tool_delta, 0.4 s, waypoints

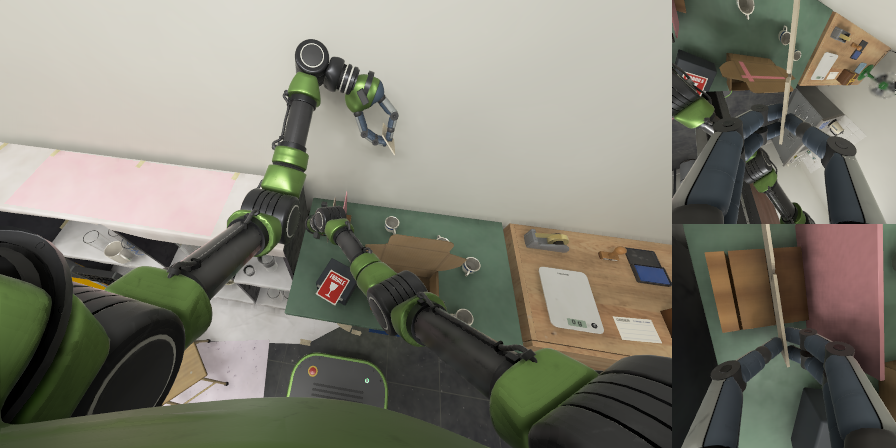R -31 910 503, 23 93 27, 96 -18 -22, 0, tips 0 -9 145, 12 7 146, -12 7 146. L 123 473 532, 52 77 -37, 85 -52 11, 0, tips 0 8 145, 12 -7 146, -12 -7 146. Base. Camera 984, 0 86 51, 100 0 0

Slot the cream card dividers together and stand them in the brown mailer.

R536522417498519485500t500514493i500489495m500489495 L500500500t500486493i500511495m500512494 B500500500
